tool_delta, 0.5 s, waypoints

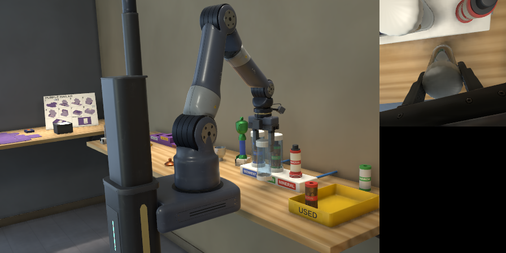R 263 344 1499, 0 100 1, 67 1 -74, 57. Base. Camera 503, -1 16 99, 100 5 0

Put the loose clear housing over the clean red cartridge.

R512510409499500384496 B500500500
